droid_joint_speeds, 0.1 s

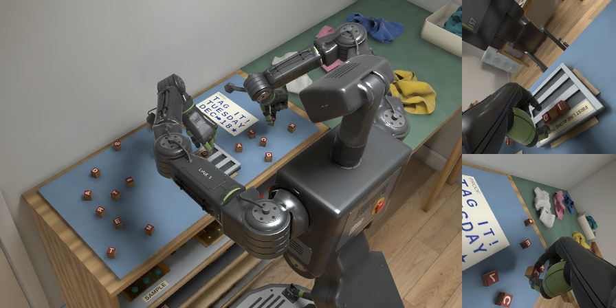R joints 102 39 -117 110 75 -104 132, 426 -271 88, -22 -10 -97, 39 -92 0, 7, tips 15 30 124, 16 60 125, 7 44 66, -10 41 58, -21 40 53. L joints 82 0 -89 43 118 -102 -138, 483 -19 73, 2 -23 -97, 100 3 1, 17, tips 15 -24 124, 15 -70 125, 7 -44 67, -10 -41 60, -22 -40 54. Torso joints 385. Base. Camera -298 727 1203, 46 -51 -73, -70 -71 6

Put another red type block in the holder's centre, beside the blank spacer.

[0.09, -0.25, -0.07, 0.59, -0.65, 0.39, -0.74, 1.00, 0.000, 0.000, 0.000, 0.000, 0.000, 0.000, 0.000, 0.000, -0.016, 0.001, 0.008, -0.018, 0.000, 0.000, 0.000, -0.06, 0.55, 0.18, 0.27, 0.16, 0.63, 0.88, 0.83, 0.000, 0.000, 0.000, 0.000, 0.000, 0.000, -0.002, -0.010, 0.009, 0.001, -0.009, 0.006, -0.011, -0.009, 0.000, 0.001, 0.000, 0.000, 0.00]
